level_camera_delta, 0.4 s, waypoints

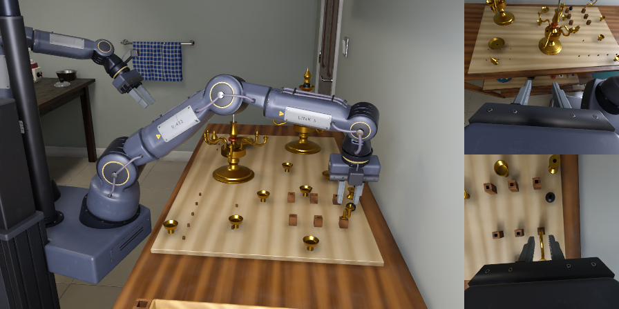R 289 479 937, 2 97 26, 99 0 -10, 28. L -288 352 1402, 66 73 -17, -25 0 -97, 42. Base. Camera 581, 0 36 93, 100 0 0

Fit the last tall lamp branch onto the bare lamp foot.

R499535501500500500500 L500500500 B500500500
